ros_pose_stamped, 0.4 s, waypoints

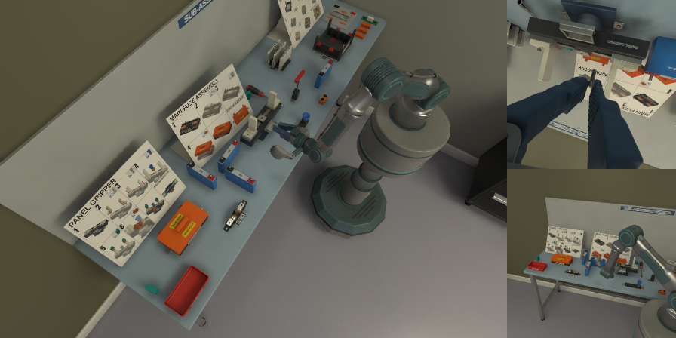R 385 490 164, 95 4 -31, -4 100 1, 8. Base. Camera -131 1174 1334, 32 -35 -88, -66 -75 6
pose: {position: {x: 0.3848, y: 0.4904, z: 0.1637}, orientation: {x: -0.016, y: 0.810, z: 0.016, w: 0.586}}
gripper: {position: 0.0078}
base: {forward: 0.0000, left: 0.0000, turn_left: 0.000}

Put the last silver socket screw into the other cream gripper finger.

pose: {position: {x: 0.4387, y: 0.5774, z: 0.1677}, orientation: {x: 0.009, y: 0.812, z: 0.004, w: 0.583}}
gripper: {position: 0.0000}
base: {forward: 0.0000, left: -0.0001, turn_left: 0.000}
